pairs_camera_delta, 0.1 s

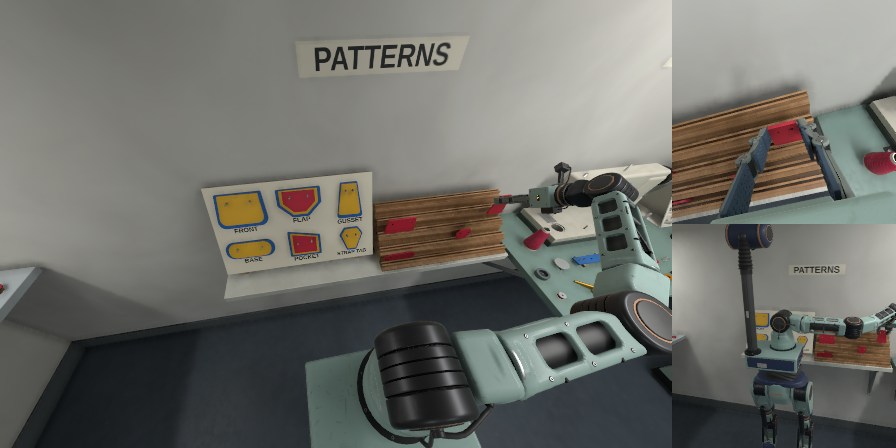R 623 -88 815, -12 -3 99, 99 -13 11, 48. Base. Head -10 48. Camera 772, 0 -67 -74

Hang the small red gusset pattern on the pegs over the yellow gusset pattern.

position x=-30 y=-21 z=-38 rotation rx=-1.3 ry=+0.0 rz=+0.0 grip=-12
